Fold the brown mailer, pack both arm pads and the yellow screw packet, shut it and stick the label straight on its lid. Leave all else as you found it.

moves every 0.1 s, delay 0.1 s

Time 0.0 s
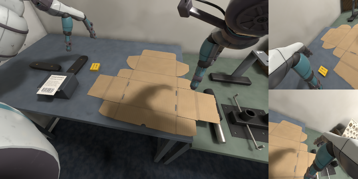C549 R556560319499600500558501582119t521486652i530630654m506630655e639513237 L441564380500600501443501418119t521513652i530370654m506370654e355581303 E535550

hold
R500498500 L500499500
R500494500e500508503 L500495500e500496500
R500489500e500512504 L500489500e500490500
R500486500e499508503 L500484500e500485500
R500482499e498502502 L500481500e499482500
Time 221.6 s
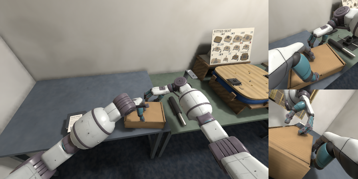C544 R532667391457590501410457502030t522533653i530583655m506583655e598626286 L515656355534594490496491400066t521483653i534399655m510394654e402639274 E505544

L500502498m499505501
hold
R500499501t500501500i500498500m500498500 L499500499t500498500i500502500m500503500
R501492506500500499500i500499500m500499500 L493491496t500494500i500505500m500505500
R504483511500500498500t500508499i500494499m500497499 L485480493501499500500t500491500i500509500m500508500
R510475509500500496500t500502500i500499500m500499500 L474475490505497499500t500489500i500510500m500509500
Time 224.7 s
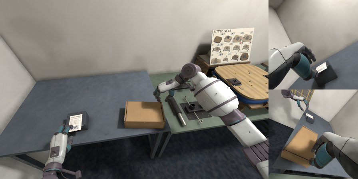C544 R550645375499600500401499511025t522535653i529581655m506581655e622615279 L413653321482564575515577438035t521470653i534414655m509415655e351600185 E505544

L499512503
L499523507
L498524512
L497517515
L496512516e502509511
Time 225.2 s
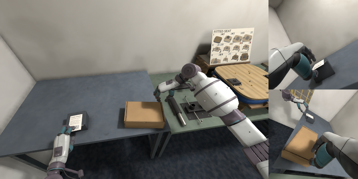C544 R550645375500600500401499511025t522535653i529581655m506581655e622615279 L413660323482564575515577438035t521470653i534414655m509415655e354605185 E505544

L496508516e499506512
L496504516
L497503514
L498500509
hold
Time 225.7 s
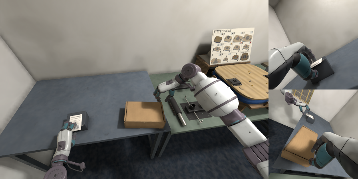C544 R550645375500600500401500511025t522535653i529581655m506581655e623615278 L410664332482564575515577438035t521470653i534414655m509415655e356610190 E505544

hold
hold
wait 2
Lt500497500i500504500m500504500
Lt500495500i500505500m500506500
Li500505500m500506500
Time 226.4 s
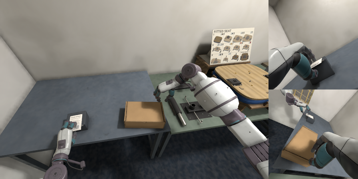C544 R550645375499600500401499511025t522535653i529581655m506581655e623615278 L410664332482564575515577438031t521468653i534416655m509417655e355610191 E505544

Lt500496500i500505500m500506500
Lt500496500i500505500m500506500
Lt500496500i500505500m500506500
Lt500496500i500505500m500506500
Lt500496500i500505500m500506500
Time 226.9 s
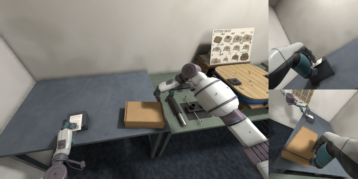C544 R550645375499600500401499511025t522535653i529581655m506581655e623615278 L410664332482564575515577438016t522461653i534424655m509426655e355610191 E505544

Lt500496500i500506500m500506500
Lt500496500i500506500m500501499
Lt500495500i500506500
Lt500494500i500506500
L500501501t500497499i499502499m500504499
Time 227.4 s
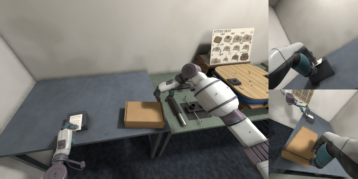C544 R550645375499600500401499511025t522535653i529581655m506581655e622615279 L410664332482564575515577438008t522458654i534431656m509428655e355610191 E505544

Lt500493498i499503498m500505499
L500498502i499503498
L500492502
L499485502i499503499
L499479503t501495499i499504499m499504499e490488505
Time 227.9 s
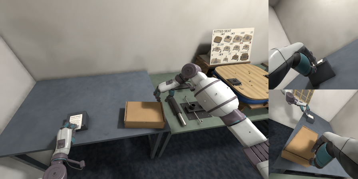C544 R550645375499600500401499511025t522535653i529581655m506581655e623615279 L410661332482564575515577438000t521453653i534433654m509433654e355609191 E505544

L499474503t501495499i499504499
L498470504t501494498i499505499m500504499
L501468506t501494498m500504498e489487508
L507468508500501500500e491491512
L518472511501501500500t501493498i500504499e499505514
